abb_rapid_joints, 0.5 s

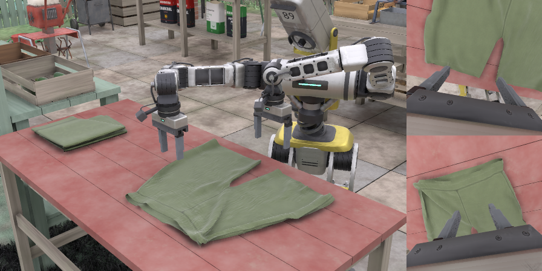R joints 100 47 -85 70 93 -104 52, 527 -334 973, -1 1 -100, -49 -87 -1, 64. L joints 124 0 -105 94 123 -76 56, 342 -76 963, 1 1 -100, -49 -87 -1, 107. Torso joints 320. Base. Camera 1751 218 1609, -86 -32 -40, -33 94 -3
T_ROB_R: MoveAbsJ [99.7,47.2,-84.9,69.6,92.9,-103.8,52.4], vmax, fine, tool0;
T_ROB_R: g_MoveTo 64.4;
T_ROB_L: MoveAbsJ [123.8,-0.2,-104.9,94.3,123.0,-75.5,56.2], vmax, fine, tool0;
T_ROB_L: g_MoveTo 106.6;
Set_torso [320.2];
Set_base [0.0,0.0,0.0];

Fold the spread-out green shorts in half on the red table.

T_ROB_R: MoveAbsJ [95.4,39.6,-86.3,58.5,90.6,-98.1,48.4], vmax, fine, tool0;
T_ROB_L: MoveAbsJ [122.7,-5.9,-106.5,98.5,121.3,-68.9,64.6], vmax, fine, tool0;
T_ROB_L: g_MoveTo 109.6;
Set_base [-0.1,0.0,0.0];
